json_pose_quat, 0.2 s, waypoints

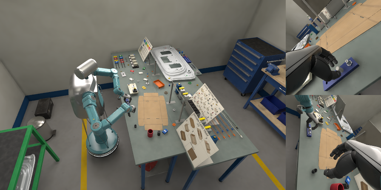R 411 -335 249, -1 0 -100, 70 71 -1, 45, tips 15 17 125, 24 76 125, 6 77 125. L 428 18 61, 0 0 -100, -100 1 0, 23, tips 15 -28 124, 24 -66 126, 6 -66 125. Base. Camera 263 -1344 1466, 18 70 -69, 97 -25 0
{"right": {"position": [0.411, -0.335, 0.249], "rotation": [0.003, -0.378, -0.926, 0.003], "gripper": 0.045, "thumb": [0.015, 0.017, 0.125], "index": [0.024, 0.076, 0.125], "middle": [0.006, 0.077, 0.125]}, "left": {"position": [0.428, 0.018, 0.061], "rotation": [0.001, 0.705, -0.709, 0.000], "gripper": 0.023, "thumb": [0.015, -0.028, 0.124], "index": [0.024, -0.066, 0.126], "middle": [0.006, -0.066, 0.125]}, "base": [0.000, 0.000, 0.000]}

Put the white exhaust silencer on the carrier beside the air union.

{"right": {"thumb": [0.016, 0.017, 0.125]}, "left": {"position": [0.428, 0.018, 0.043], "rotation": [0.001, 0.704, -0.710, 0.002], "gripper": 0.015, "thumb": [0.015, -0.032, 0.124], "index": [0.024, -0.061, 0.126], "middle": [0.006, -0.062, 0.125]}}
